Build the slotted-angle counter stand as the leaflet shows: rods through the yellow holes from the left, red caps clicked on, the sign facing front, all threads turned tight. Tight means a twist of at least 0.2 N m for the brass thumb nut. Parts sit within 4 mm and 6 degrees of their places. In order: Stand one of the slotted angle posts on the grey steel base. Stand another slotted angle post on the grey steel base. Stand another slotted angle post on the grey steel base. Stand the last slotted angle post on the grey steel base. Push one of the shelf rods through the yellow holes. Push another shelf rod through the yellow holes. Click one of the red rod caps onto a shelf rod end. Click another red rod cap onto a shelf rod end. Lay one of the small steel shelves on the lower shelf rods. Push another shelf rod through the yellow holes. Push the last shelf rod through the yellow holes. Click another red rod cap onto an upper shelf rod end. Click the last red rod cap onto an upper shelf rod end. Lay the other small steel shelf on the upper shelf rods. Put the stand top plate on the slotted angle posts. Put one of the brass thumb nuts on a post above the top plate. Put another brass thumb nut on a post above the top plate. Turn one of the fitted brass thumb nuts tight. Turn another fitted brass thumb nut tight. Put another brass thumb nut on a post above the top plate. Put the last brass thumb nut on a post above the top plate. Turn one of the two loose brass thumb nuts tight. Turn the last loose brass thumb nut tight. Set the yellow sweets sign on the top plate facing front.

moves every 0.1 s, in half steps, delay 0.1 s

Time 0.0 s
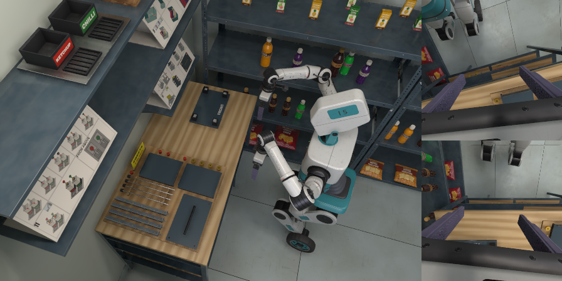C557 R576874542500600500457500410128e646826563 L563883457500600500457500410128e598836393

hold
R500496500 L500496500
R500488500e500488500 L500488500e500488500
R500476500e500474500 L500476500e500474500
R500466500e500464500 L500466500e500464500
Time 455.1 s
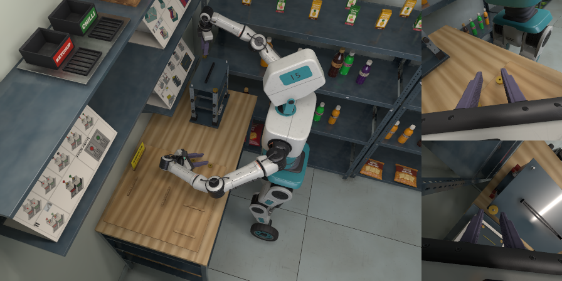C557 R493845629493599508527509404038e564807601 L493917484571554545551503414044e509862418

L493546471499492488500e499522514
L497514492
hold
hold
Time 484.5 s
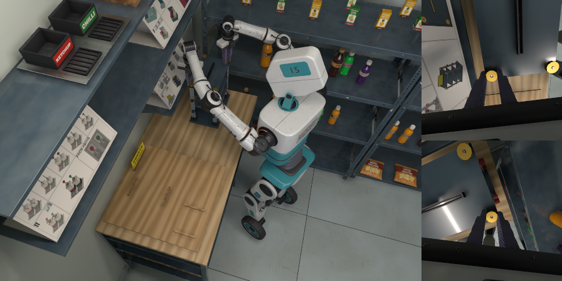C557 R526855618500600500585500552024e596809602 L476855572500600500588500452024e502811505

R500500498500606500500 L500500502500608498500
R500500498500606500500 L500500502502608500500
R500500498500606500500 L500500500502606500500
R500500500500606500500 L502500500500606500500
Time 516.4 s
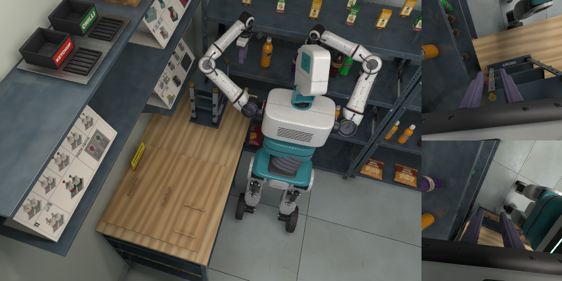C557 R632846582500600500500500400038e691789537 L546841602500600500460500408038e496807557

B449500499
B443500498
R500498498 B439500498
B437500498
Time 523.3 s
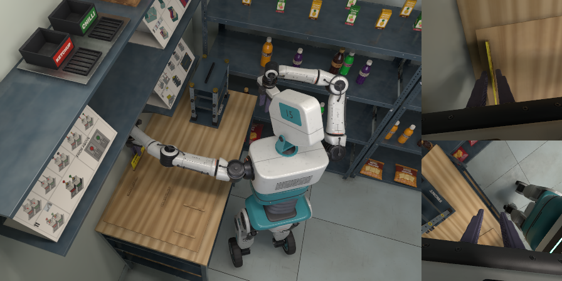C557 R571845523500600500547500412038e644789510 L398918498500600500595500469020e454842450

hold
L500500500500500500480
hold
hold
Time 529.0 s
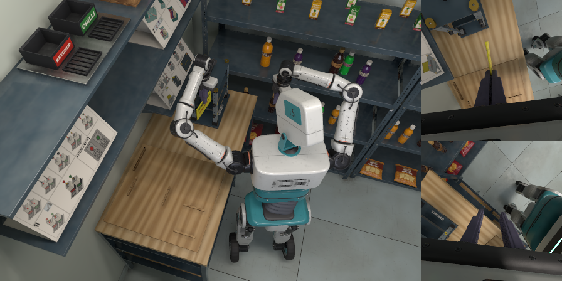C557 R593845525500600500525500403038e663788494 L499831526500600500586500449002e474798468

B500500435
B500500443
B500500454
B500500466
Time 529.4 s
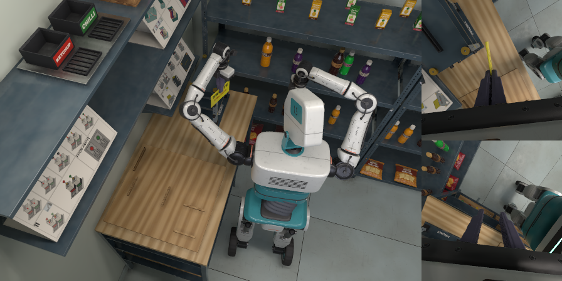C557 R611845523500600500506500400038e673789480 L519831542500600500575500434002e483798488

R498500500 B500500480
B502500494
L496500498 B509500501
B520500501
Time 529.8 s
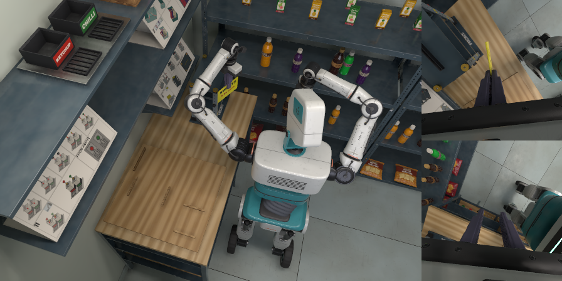C557 R615845522500600500501500400038e675789479 L524830546500600500571500430002e485798493

B533500500
B543500500
R501502506 B551500500
B557500500
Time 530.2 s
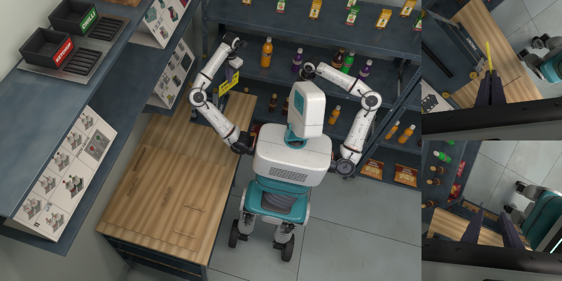C557 R619845538500600500501500400038e679788496 L528830561500600500571500430002e489798510

B562500500
B563500500
B562500501
R500500498 B559500501
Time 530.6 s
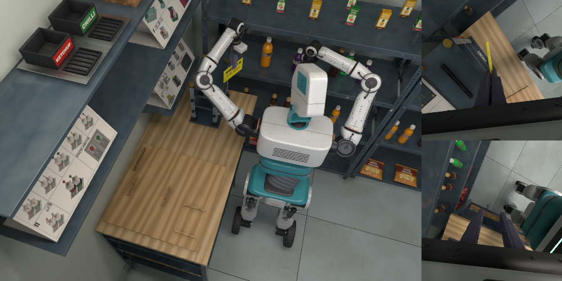C557 R626845565500600500501500400038e686789523 L535831588500600500571500430002e496798537

B553500500
B545500500
B536500500
B526500500
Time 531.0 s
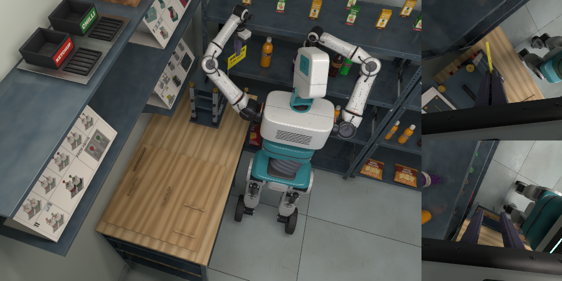C557 R632845587500600500501500400038e691789544 L540831610500600500572500430002e501798558

B514500500
B504500503
B499500513
B499500527
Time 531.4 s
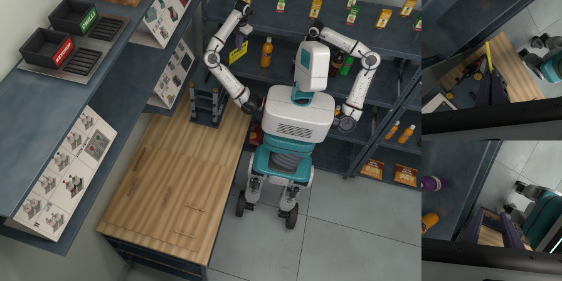C557 R632845592500600500502500400038e691789548 L541831614500600500572500431002e501798559

B500500542
R496500502 B501500554
L498500498 B501500562
B501500568
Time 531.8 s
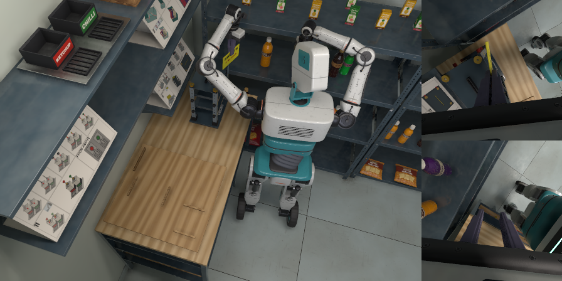C557 R619845594500600500516500401038e683788561 L526831603500600500581500441002e493798541

R500500500 L498500498 B500500570
B500500568
B500500562
B500500554
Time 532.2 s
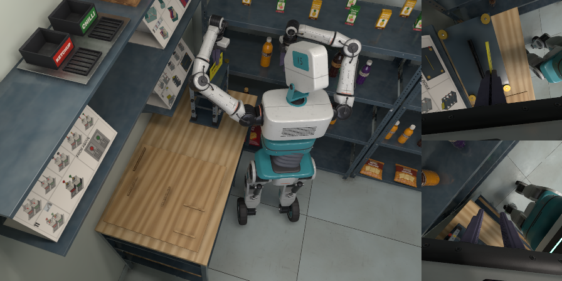C557 R599845594500600500537500407038e669788575 L506831583500600500592500460002e488798516

B500500544
R502500500 L502498502 B500500530
B500500515
R504500502 L504500504
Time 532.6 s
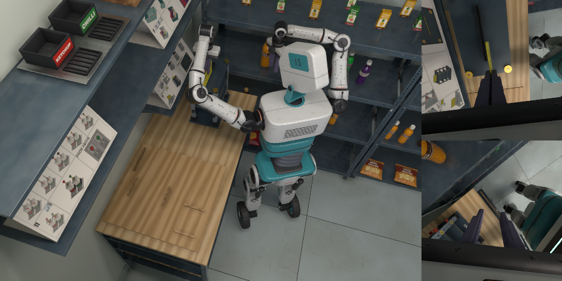C557 R589845592500600500548500412038e662788580 L497830570500600500596500471002e487798504

hold
hold
hold
L501500506
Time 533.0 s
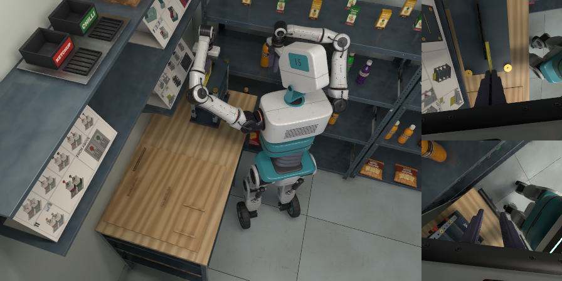C557 R589845593500600500548500412038e662788580 L498831571500600500596500471002e487798505

L507500544e508494541
L511500583e522486574
L515502601e535480587
L514504597e539484580
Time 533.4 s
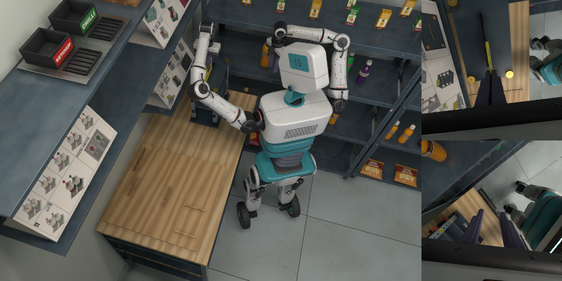C557 R589845593500600500548500412038e662788580 L499831583501600499596499471002e492795519

L509518565e524496552
L504528534
L501520512
L500506502
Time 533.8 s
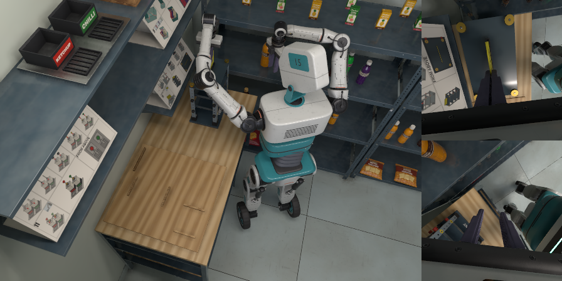C557 R589845593500600500548500412038e662789580 L501835595500600500596500471002e495795526

hold
hold
L500502500500502500500
L500506502
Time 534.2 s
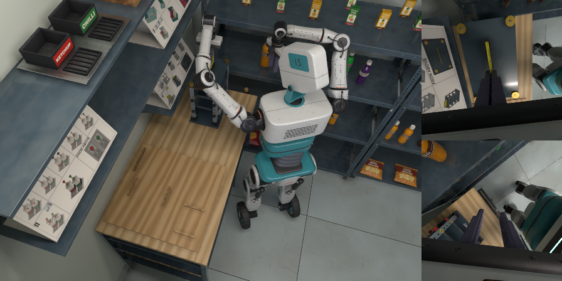C557 R589845593500600500548500412038e662789580 L501835595500600500596500471002e495795526

L500504502500502500500
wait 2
L500500500
L500502500
L500502500500502498500
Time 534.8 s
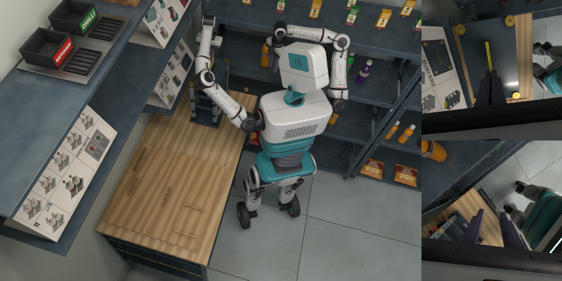C557 R589845593500600500548500412038e662789580 L501836595500600500595500470002e495796526

hold
L498500500500500500500
hold
hold
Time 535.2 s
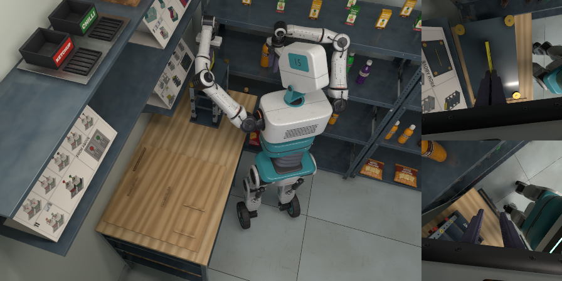C557 R589845593500600500548500412038e662789580 L501836595501600500595499469002e494796526

L502498500
L502498500500498502500
hold
hold
hold
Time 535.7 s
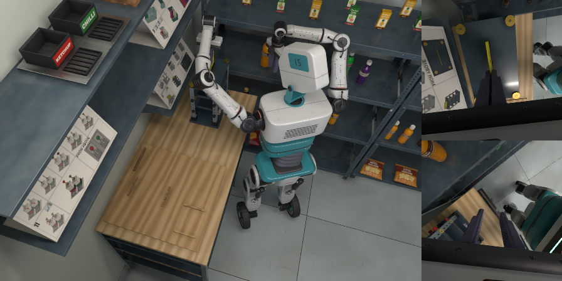C557 R589845593500600500548500412038e662789580 L501836595500600500595500470002e495796526

L498500500
L498502500
L500506498
L500510498
L500510500
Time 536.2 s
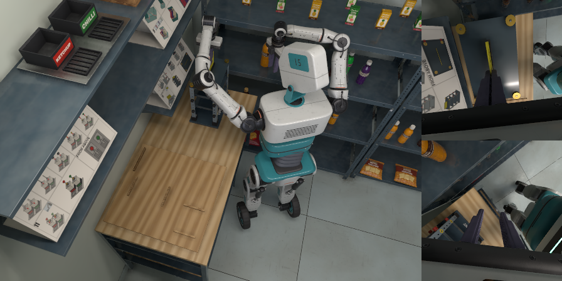C557 R589845593500600500548500412038e662789580 L501837595500600500595500470002e494796525

L500510500
hold
L498502500
hold
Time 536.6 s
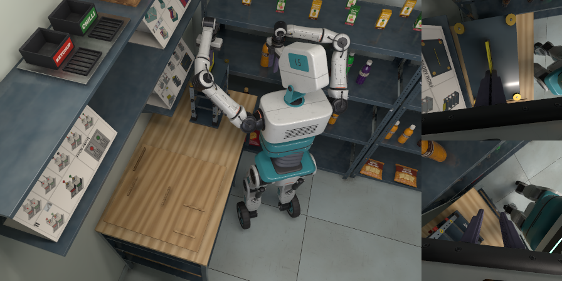C557 R589845593500600500548500412038e662789580 L501838595500600500595500470002e493797525

hold
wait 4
L498506498
L498512498
L498514500
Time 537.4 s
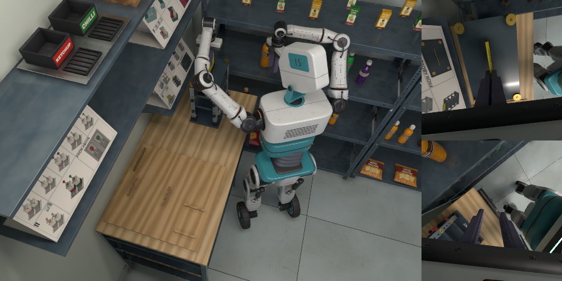C557 R589845593500600500548500412038e662789580 L501839595500600500595500470002e493797524

L498514500
L498510500
hold
hold
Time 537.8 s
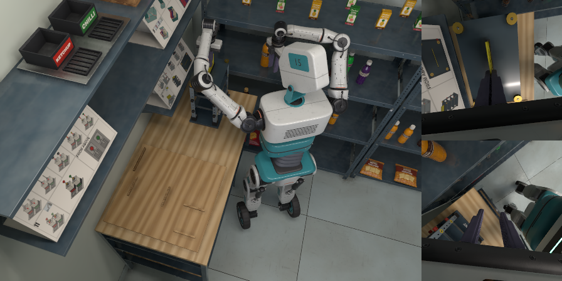C557 R589845593500600500548500412038e662789580 L501841595500600500595500470002e492798525

L496504500500500498500
L496504500499500494518
hold
hold
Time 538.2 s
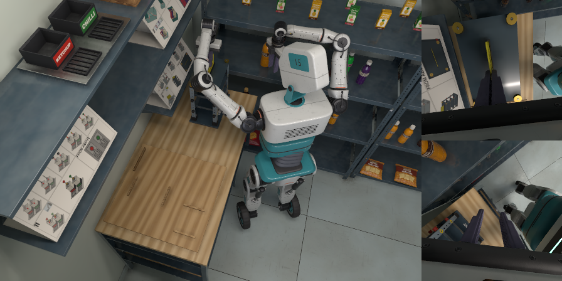C557 R589845593500600500548500412038e662789580 L501841595503600500595497470002e492798525

hold
L500494500
L500462500
L500430502502500502520
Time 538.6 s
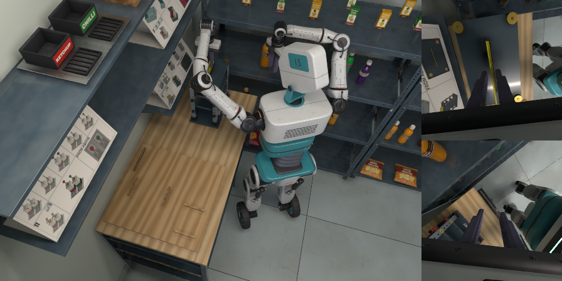C557 R589845593500600500548500412038e662789580 L500840595503600500595497470020e493797525

L500418504512500503500e525470493
L499420506525500505500
L497424508533500507500
L497432510533500507500
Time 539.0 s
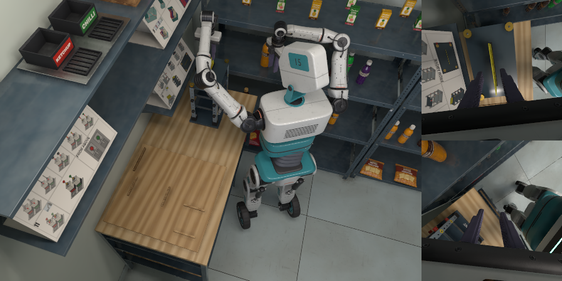C557 R589845593500600500548500412038e662788580 L500822596500599513595504470040e496792521

L499458506521500506500
hold
hold
hold
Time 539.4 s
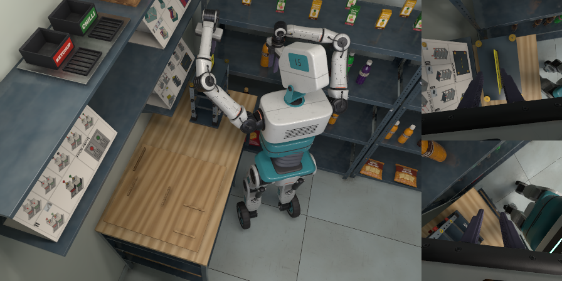C557 R589845593500600500548500412038e662788580 L500815597497597526595511471040e496791518

hold
hold
hold
hold
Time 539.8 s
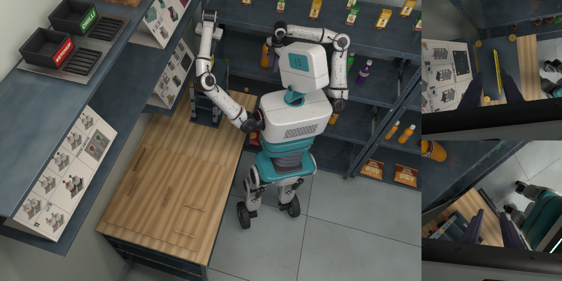C557 R589845593500600500548500412038e662788580 L500815597497597525595511471040e496791518

hold
hold
hold
hold
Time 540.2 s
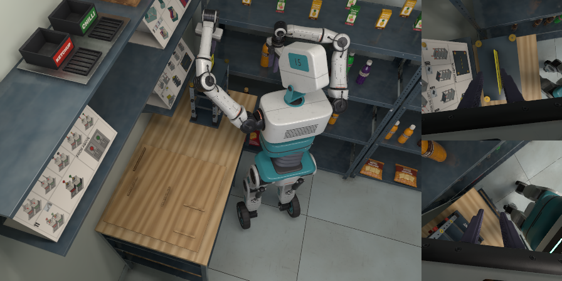C557 R589845593500600500548500412038e662788580 L500815597497597525595511471040e496791518

done
